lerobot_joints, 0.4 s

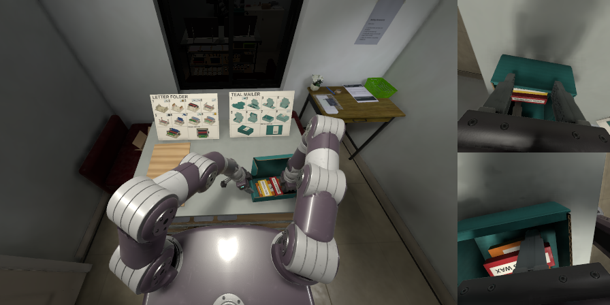R joints 20 65 2 108 -18 9 -97, 387 -319 28, -6 -3 -100, -100 -7 7, 0. L joints -32 29 78 41 61 27 -108, 398 -125 72, 3 -48 -87, 100 7 0, 60. Torso joints 847. Base. Camera 14 -1 865, 61 -2 -80, -4 -100 0
{"right_j1.pos": 20.2, "right_j2.pos": 65.4, "right_j3.pos": 1.6, "right_j4.pos": 107.8, "right_j5.pos": -18.0, "right_j6.pos": 8.5, "right_j7.pos": -96.6, "right_grip.pos": 0, "left_j1.pos": -32.1, "left_j2.pos": 28.9, "left_j3.pos": 78.1, "left_j4.pos": 41.2, "left_j5.pos": 60.8, "left_j6.pos": 26.5, "left_j7.pos": -108.2, "left_grip.pos": 64, "t1.pos": 847.1, "forward.pos": 0.0, "left.pos": 0.0, "turn_left.pos": 0.0}

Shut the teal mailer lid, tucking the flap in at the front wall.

{"right_j1.pos": 19.6, "right_j2.pos": 62.8, "right_j3.pos": 1.6, "right_j4.pos": 109.3, "right_j5.pos": -18.4, "right_j6.pos": 9.8, "right_j7.pos": -95.6, "right_grip.pos": 0, "left_j1.pos": -32.2, "left_j2.pos": 30.1, "left_j3.pos": 77.2, "left_j4.pos": 41.3, "left_j5.pos": 59.9, "left_j6.pos": 26.6, "left_j7.pos": -107.4, "left_grip.pos": 64, "t1.pos": 846.4, "forward.pos": 0.0, "left.pos": -0.1, "turn_left.pos": 0.0}
